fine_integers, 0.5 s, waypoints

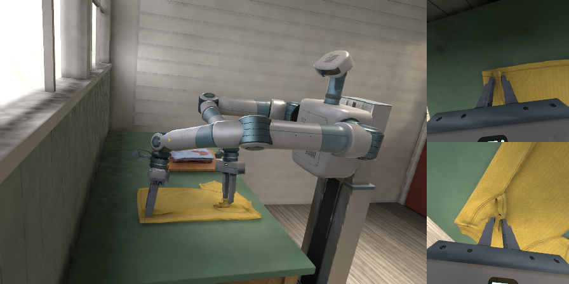R 461 11 26, 0 25 -97, 45 -86 -22, 22. L 792 79 26, 15 17 -97, -1 -99 -17, 22. Base. Camera 897 1047 590, -30 -91 -28, -95 27 12
46052,1087,2573,-28132,-6730,-863,2170,79201,7933,2566,-29631,277,-2272,2208,0,0,0

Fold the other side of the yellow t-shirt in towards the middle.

46911,-41,2430,-30505,-7277,16,2754,79294,6373,2306,-31347,14,-1711,2791,43,-11,-7
